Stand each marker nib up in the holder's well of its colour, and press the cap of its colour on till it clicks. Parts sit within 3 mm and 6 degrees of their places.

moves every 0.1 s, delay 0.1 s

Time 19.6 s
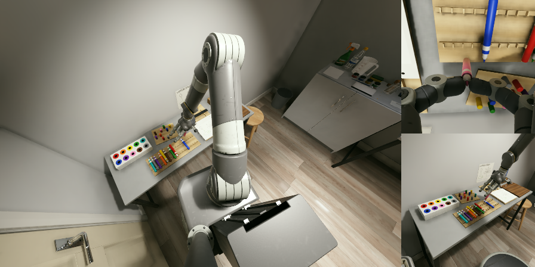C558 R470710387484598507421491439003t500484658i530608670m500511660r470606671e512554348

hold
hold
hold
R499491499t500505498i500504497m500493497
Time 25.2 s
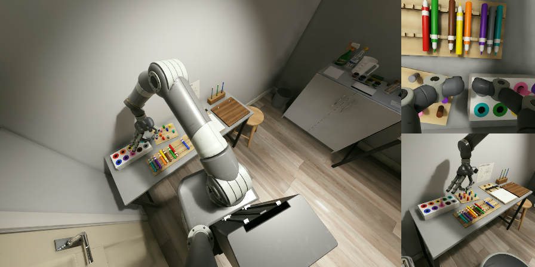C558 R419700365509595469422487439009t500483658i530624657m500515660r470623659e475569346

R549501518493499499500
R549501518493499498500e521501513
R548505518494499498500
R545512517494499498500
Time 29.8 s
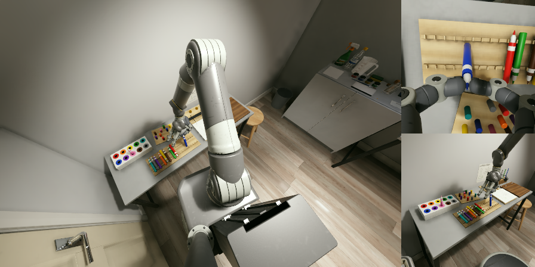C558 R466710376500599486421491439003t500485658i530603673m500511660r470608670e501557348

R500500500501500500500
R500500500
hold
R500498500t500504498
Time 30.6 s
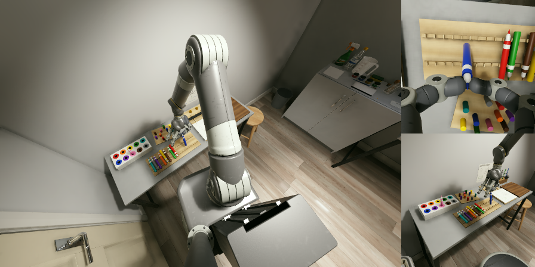C558 R462703374499599488421492439003t500485658i530600674m500511661r470608670e500552343

R452486482503500502500i500496502
R451490481503500502500t500506496r500496502
R451492480504500502500i500497501r500495503
R451493480504499502500r500494503
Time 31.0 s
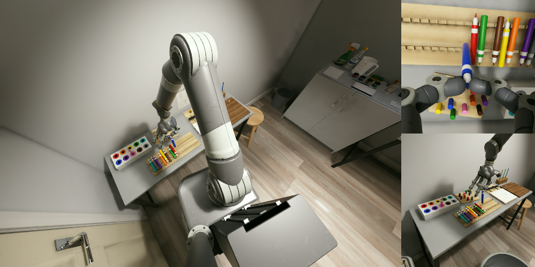C558 R440698366496600493422493438003t500485658i530596676m500511661r470605671e490549336

R450495480504499502500r500495503e471500481
R450496480504500502500
R450497480504500503500r500496502
R451498480504500503500r500498501
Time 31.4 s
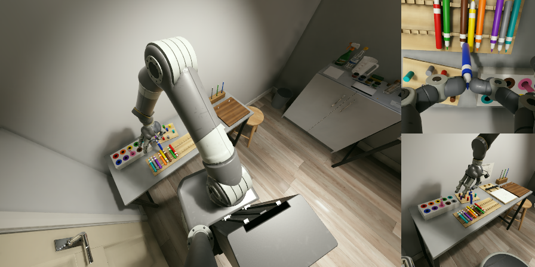C558 R418696357493600499422494437003t500485658i530595676m500511661r470600674e477550328

R451500481504500502500
R450500481504500502500r500499500
R450500480504500503500
R451500480504500503500
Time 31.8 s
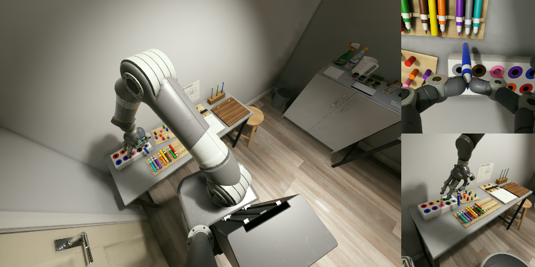C558 R396696349491599505422496437003t500485658i530595676m500511661r470598675e464554320

R451499480504499503500r500497501
R450500480504499502500
R450500481504500502500
R451500481504500503500
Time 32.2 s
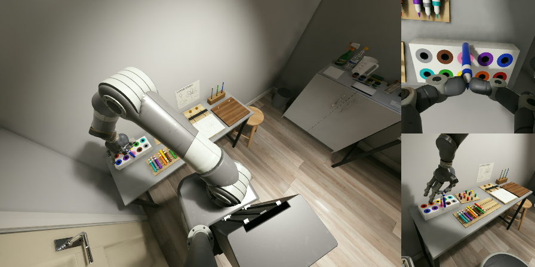C558 R373696340488599511423497437003t500485658i530595676m500511661r470595676e452561312

R455499482504500503500
R459499483504500503500
R470500488503500502500
R482500493
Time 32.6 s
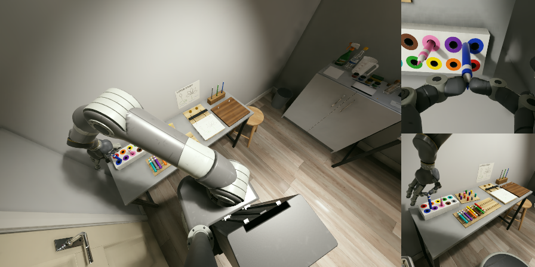C558 R356696333485598516422498437003t500485658i530595676m500511661r470595676e443569305

R492499498501499501500
hold
hold
R501502500499500502500
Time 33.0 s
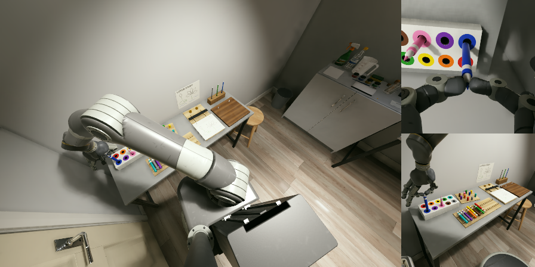C558 R353696332484597517423498436003t500485658i530595676m500511661r470595676e442570304

R501504501498500504500
R501506501
R501508501
R500510500
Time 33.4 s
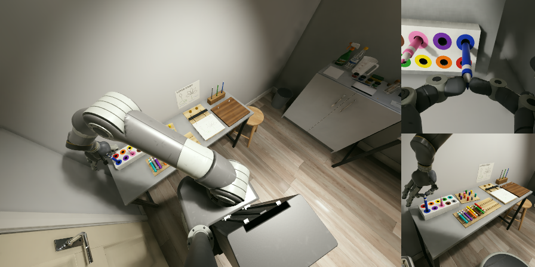C558 R353699333481597515423495436003t500485658i530595676m500511661r470595676e442570305

R500511501
R501516501500500501500
R501521500
R500519500
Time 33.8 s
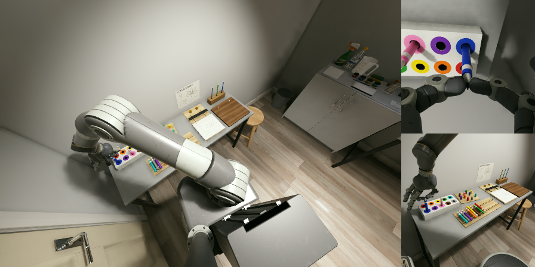C558 R354706333481597515423494436003t500485658i530595676m500511661r470595676e440574306

R499512500t500505497m500493496
R501506500t500502499m500498499
R501502499500500500500t500499500m500501500
Rt500497500m500502500
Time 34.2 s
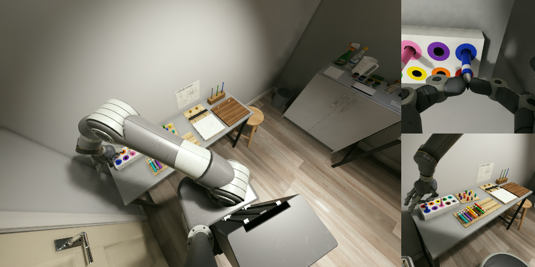C558 R354710333480597515423494437003t500485658i530595676m500512661r470595676e439577306

R500500500t500496500m500504500
Rt500498500i500511494r500511494
Ri500519489r500519489
R500499500t500499500i500520488m500502499r500520488
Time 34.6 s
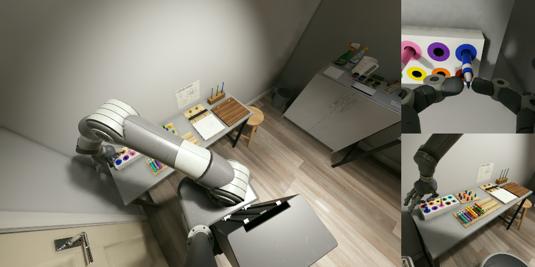C558 R354710333480597515423494437010t500482658i530604671m500515661r470605671e439577306

R500491500i500518488r500517488
R503482501i500512491r500511492
R518480504498500500500i500508494r500508494
R534484508496500501500e523471513
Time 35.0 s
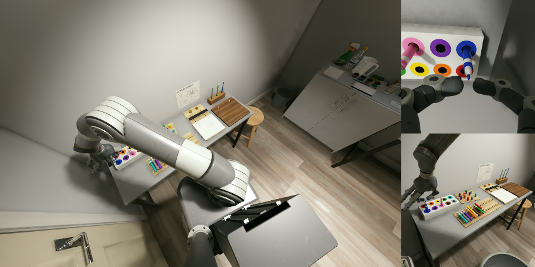C558 R357704333480597514423494436012t500482658i530623659m500517660r470623659e443571308

R544489512495500502500i500502498r500502498e529470519
R549493512494500502500e532474525
R550497512493499501500
R551499512493499501500r500503497
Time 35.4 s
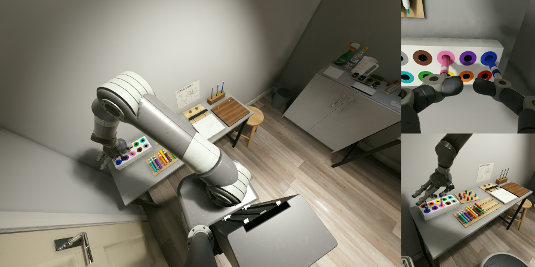C558 R377700338477597506424486437012t500481658i530624657m500517660r470622660e456559317

R551500513494500501500
R550500512494500501500
R550500512493499501500
R551500513493499501500r500504496
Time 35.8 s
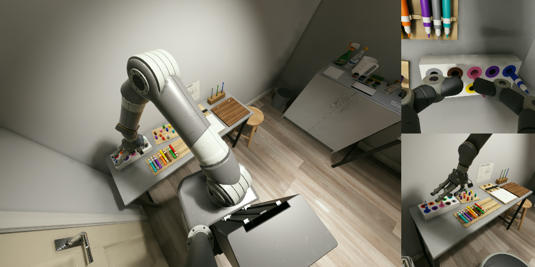C558 R400700343475597497425478438012t500481658i530624657m500517660r470622660e474554330

R551500513493500502500
R550500512494500502500
R550501512494500501500
R549502512493499501500
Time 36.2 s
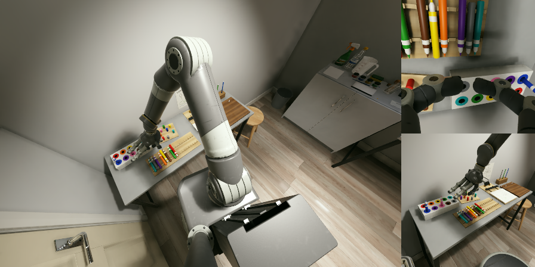C558 R422700348472595489426471440012t500481658i530624657m500517660r470622659e495553342

R547510512493499501500
R545520511494500501500
R539530509495500501500
R533536508496500501500
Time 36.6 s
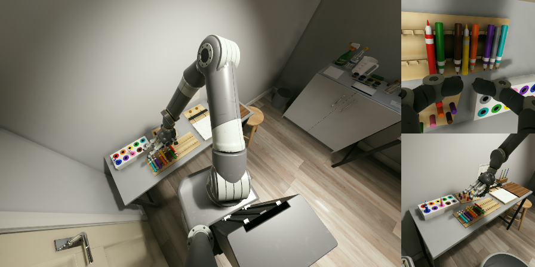C558 R441708352470593480427464442012t500481658i530624657m500517660r470622660e514561354

R528537507497500501500
R523535506497500501500
R515526504
R509516502
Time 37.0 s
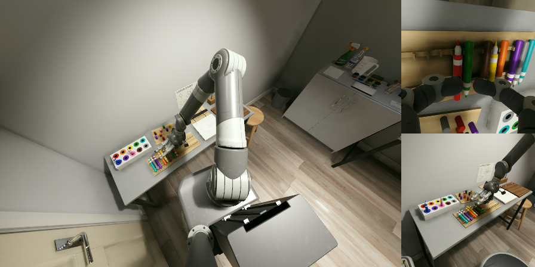C558 R451723355468592476428460443012t500481658i530624657m500517660r470622660e522574362

R505509500
R503505501500500500500
hold
hold
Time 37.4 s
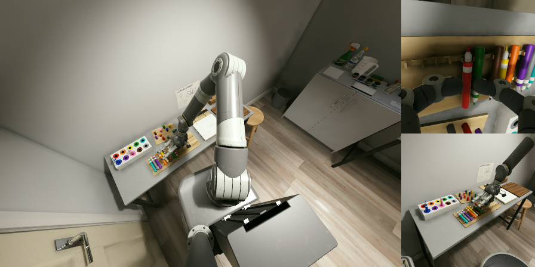C558 R453726355468592475428460444012t500481658i530624657m500517660r470622660e523576364

hold
R497507498
R495514496
R495515496
